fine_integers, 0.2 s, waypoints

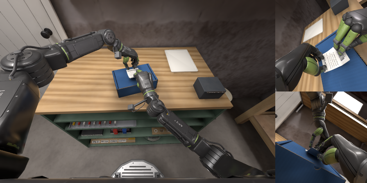R 558 4 108, 82 26 -50, 48 15 86, 0, tips 16 40 124, 25 50 125, 8 50 124, -10 43 57, -22 42 51. L 629 37 113, 6 1 -100, -39 92 -1, 20, tips 15 -29 124, 21 -64 125, 4 -64 126, -13 -65 122, -28 -67 110. Base. Head 0 52. Camera 99 1 554, 62 0 -79, 0 -100 0
55774,406,10806,13648,18639,10748,0,1575,4001,12353,2543,4972,12495,817,4996,12426,-1041,4257,5654,-2166,4182,5145,62863,3733,11347,-6213,30190,-8,2015,1514,-2896,12434,2095,-6375,12523,429,-6448,12573,-1285,-6468,12168,-2778,-6749,10956,0,0,0,-13,9020

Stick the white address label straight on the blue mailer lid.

55874,415,10887,13627,18583,10814,0,1975,7101,10753,1902,3542,11834,469,3658,11663,-1041,4357,5554,-2108,4183,5173,63362,3232,9847,-6206,30173,24,2031,1519,-2950,12461,2084,-6406,12501,429,-6375,12501,-1282,-6531,12159,-2772,-6646,10943,2,7,2,-4,9004
